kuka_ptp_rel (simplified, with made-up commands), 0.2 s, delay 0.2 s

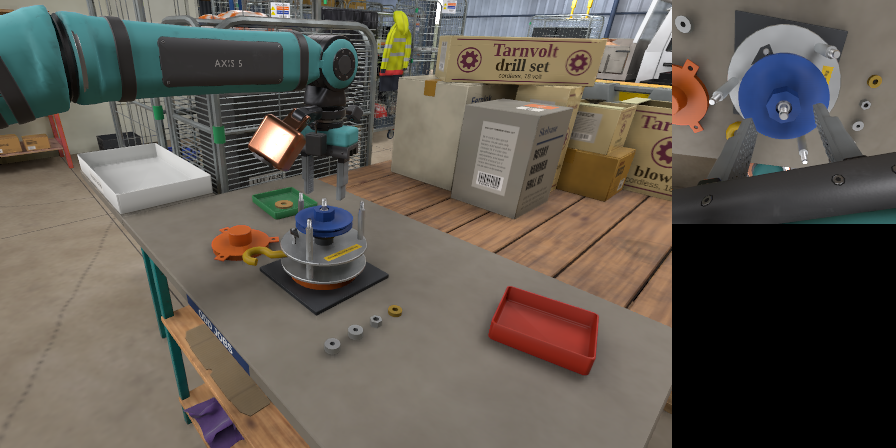R joints 0 5 86 0 88 159, 713 5 191, 0 0 -100, 37 -93 0, 58. Base. Camera 260 -521 454, 61 66 -43, 74 -67 2

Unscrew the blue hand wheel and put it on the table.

PTP_REL {A1 0.01, A2 -0.01, A3 1.89, A4 0.00, A5 -1.89, A6 -0.01}
